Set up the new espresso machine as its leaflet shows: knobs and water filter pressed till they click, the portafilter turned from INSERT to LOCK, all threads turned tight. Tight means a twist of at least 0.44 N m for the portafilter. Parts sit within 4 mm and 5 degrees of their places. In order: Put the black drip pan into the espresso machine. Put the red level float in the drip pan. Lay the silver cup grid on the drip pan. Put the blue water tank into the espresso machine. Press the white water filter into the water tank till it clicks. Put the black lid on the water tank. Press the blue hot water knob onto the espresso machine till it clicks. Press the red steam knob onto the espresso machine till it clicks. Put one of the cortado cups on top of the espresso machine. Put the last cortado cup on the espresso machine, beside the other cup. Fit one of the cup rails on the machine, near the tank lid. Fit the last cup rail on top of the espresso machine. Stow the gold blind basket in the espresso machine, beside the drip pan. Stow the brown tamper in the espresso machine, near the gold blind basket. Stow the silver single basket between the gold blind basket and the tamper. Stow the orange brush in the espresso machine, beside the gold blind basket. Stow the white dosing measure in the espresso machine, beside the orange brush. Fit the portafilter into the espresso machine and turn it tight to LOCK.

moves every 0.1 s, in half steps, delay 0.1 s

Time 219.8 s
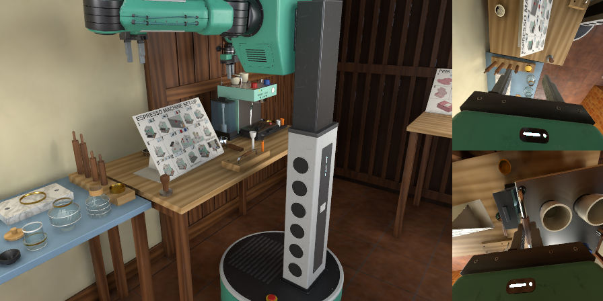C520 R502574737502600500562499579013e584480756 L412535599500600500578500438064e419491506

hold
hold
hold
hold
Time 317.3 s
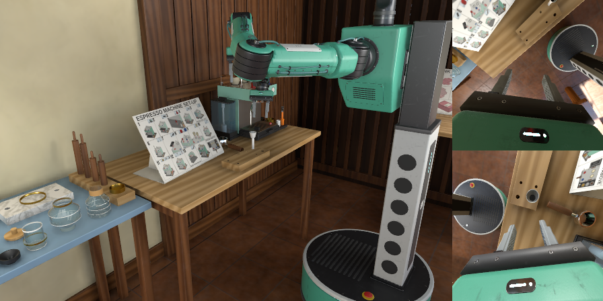C520 R534612669490593465404501529050e618546735 L512556601500600500600500502064e519524511

R480520467493510505500
R494518485
R501506496
hold
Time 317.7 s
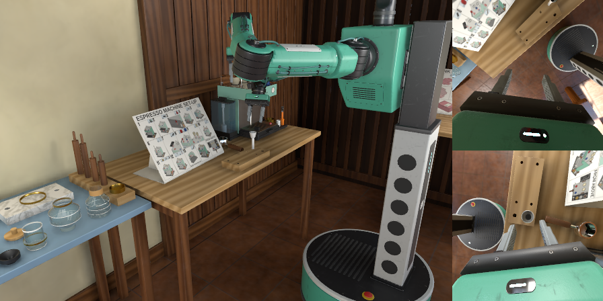C520 R529615662485591461407500536050e616549732 L512556601500600500600500502064e519524511

hold
hold
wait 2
R504498502
hold
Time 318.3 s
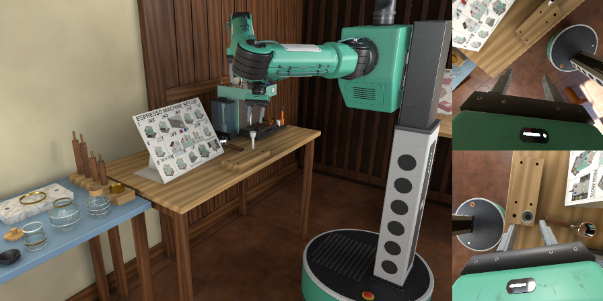C520 R529615663485591461407500535050e616549732 L512556601500600500600500502064e519524511

R504498501
hold
hold
R499516492498500500500
R496534483
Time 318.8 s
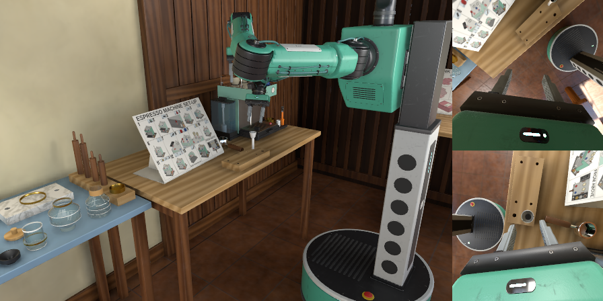C520 R529616662485591461407500536050e616550732 L512556601500600500600500502064e519524511

R495544477498500500500
R493540479
R496534483
R498526488500500500500
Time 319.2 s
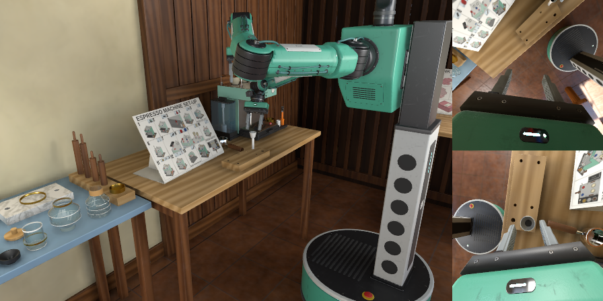C520 R528625658485591460406501535050e614555728 L512556601500600500600500502064e519524511

R499520490
R499518492
hold
hold
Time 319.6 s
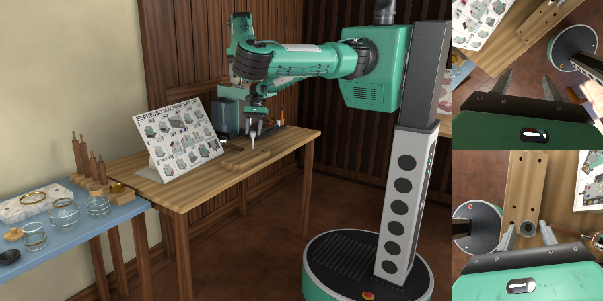C520 R527629656486591460406501535050e612558726 L512556601500600500600500502064e519524511

hold
R504498501
R504498501500500500460
R502498500500500500460
R502498500500500500460
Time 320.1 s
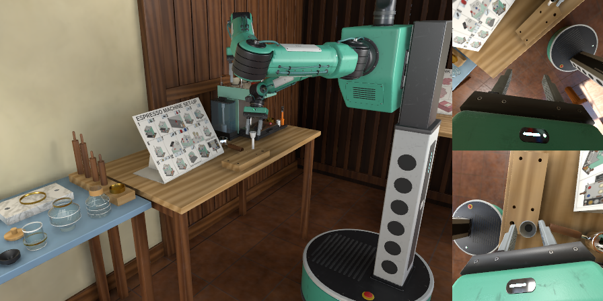C520 R527629656486591460406501535032e613557726 L512556601500600500600500502064e519524511

R502498500500500500490
R504498501500500500490
R502498500500500500490
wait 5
R504478501
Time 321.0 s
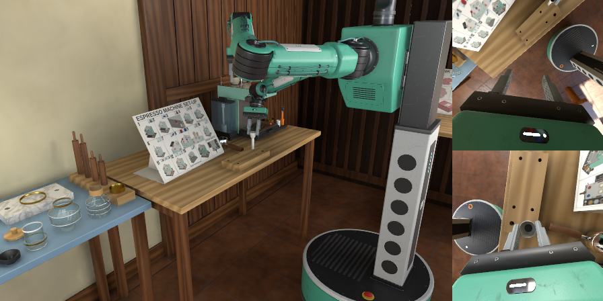C520 R527629656486591460406501535032e612557726 L512556601500600500600500502064e519524511

R504458501
R504444501
R508442503
R521442525
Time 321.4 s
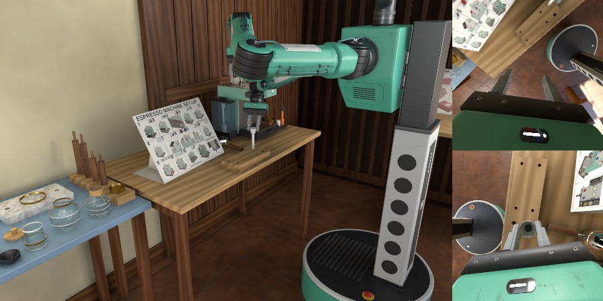C520 R527622656486591460407501536032e613554728 L512556601500600500600500502064e519524511

R538450547500502500500
R556460570
R566470579500504500500
R570476586500504500500
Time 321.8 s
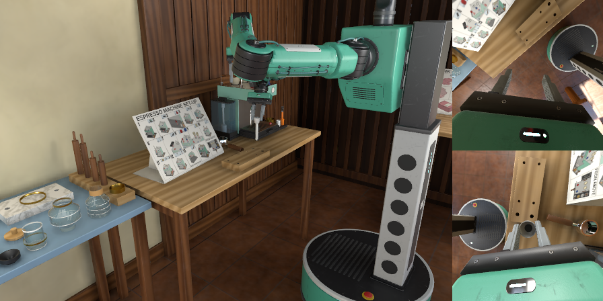C520 R534612665485591461407501537032e620548736 L512556601500600500600500502064e519524511

R570482584500504500500
R568486583498506500500
R568488585500506500500
R570490586500506500500e590486540
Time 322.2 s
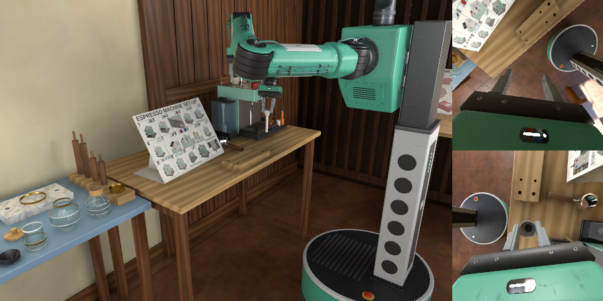C520 R548608683483590461408500540032e638545749 L512556601500600500600500502064e519524511

R570492586500506500500
R570494586500506498500
R570494586500506498500
R568496585500508500500
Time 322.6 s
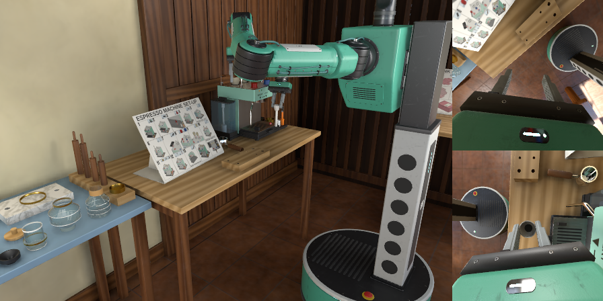C520 R563606703481590462411501545032e663542757 L512556601500600500600500502064e519524511

R567498587500508500500
R563498589500508500500
R557500592500510500500
R546502599500510500500e558492501
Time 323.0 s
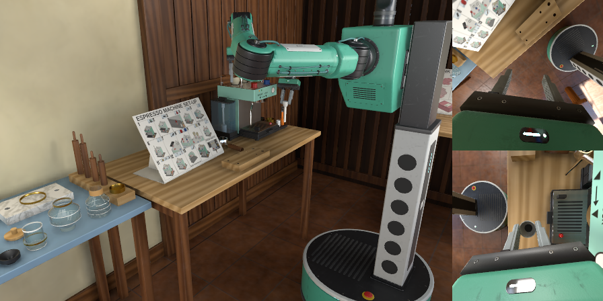C520 R575606719479590462413501549032e677542759 L512556601500600500600500502064e519524511

R531504603500510500500e536490501
R507504604500512500500e512500500
R485508599502512500500e484506500
R462510588502512500500
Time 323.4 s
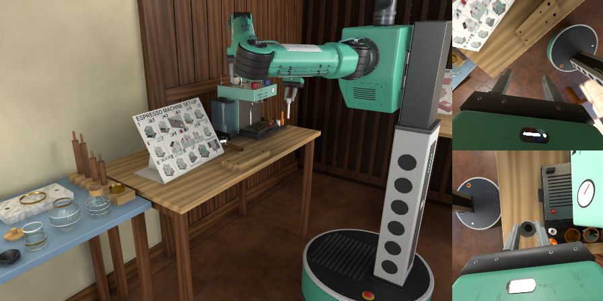C520 R581607744476590464418501557032e686541760 L512556601500600500600500502064e519524511

R449512570502510500500
R454518544500506500500
R469522522500504500500
R487516506502502500500
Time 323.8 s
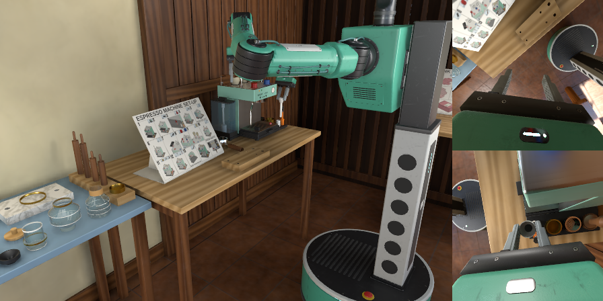C520 R572610756474590465421501561032e677543759 L512556601500600500600500502064e519524511

hold
hold
hold
hold
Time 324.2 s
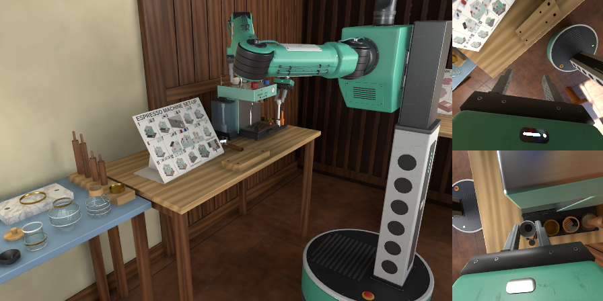C520 R571612757474590466422501562032e675544759 L512556601500600500600500502064e519524511

hold
R500498498
R500498498
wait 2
R500500498
R500506498
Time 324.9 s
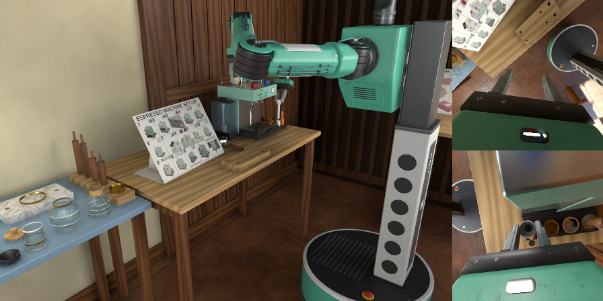C520 R570612757474590466422501562032e675544759 L512556601500600500600500502064e519524511

R500510498500500498500
R500510498
R500508498
R500510498
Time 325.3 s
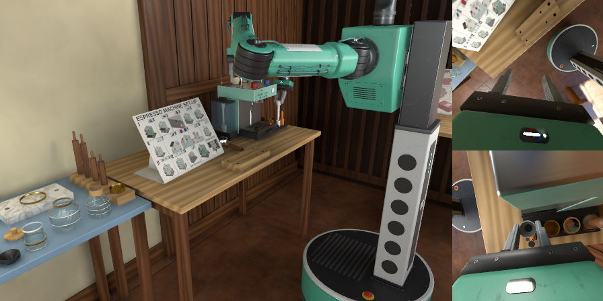C520 R570614757475591466422501562032e674545759 L512556601500600500600500502064e519524511

R502510498
R502510500
R502508500
R502510498
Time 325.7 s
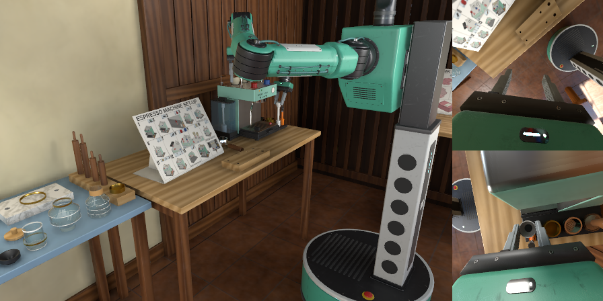C520 R570617757475591466422501562032e673546759 L512556601500600500600500502064e519524511

R502510498
R502510500
R502510500
R502510498
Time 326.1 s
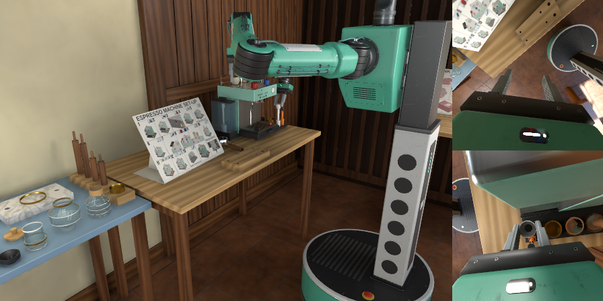C520 R570619757475591466422501562032e673547758 L512556601500600500600500502064e519524511

R502510498
R502510500
R502510500
R502508498
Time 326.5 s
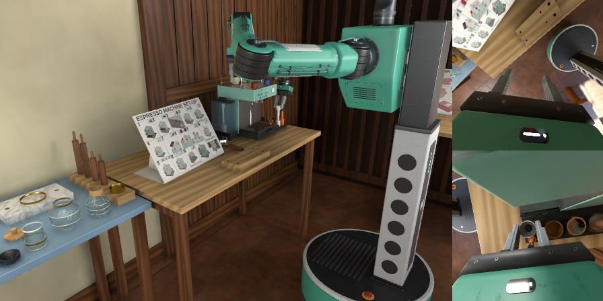C520 R570621757475591466422501562032e673548758 L512556601500600500600500502064e519524511

R502508498
R502506498
R502504498
R502502500
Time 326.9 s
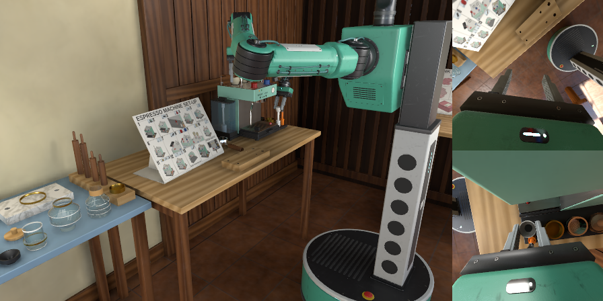C520 R570624757475591466422501562032e673549758 L512556601500600500600500502064e519524511

R502504500
hold
R502508498
hold
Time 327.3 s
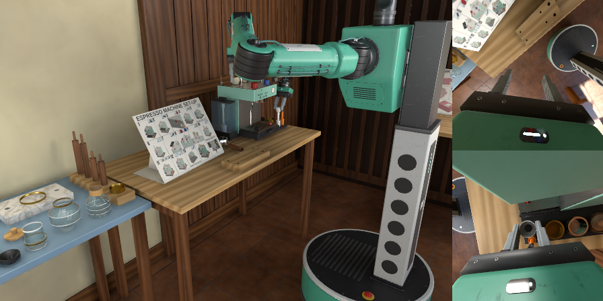C520 R570624757475591466422501562032e673549758 L512556601500600500600500502064e519524511

R502498500
hold
hold
hold
hold
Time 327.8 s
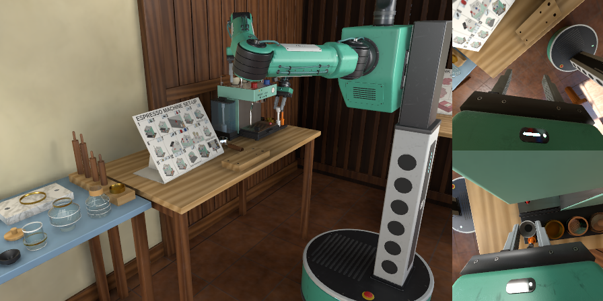C520 R570624757475591466422501562032e673549758 L512556601500600500600500502064e519524511

hold
R500500498500500500514
hold
hold
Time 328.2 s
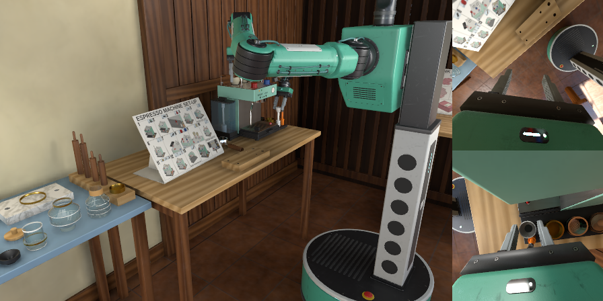C520 R570624757475591466422501562046e673549758 L512556601500600500600500502064e519524511

hold
hold
hold
R502494500
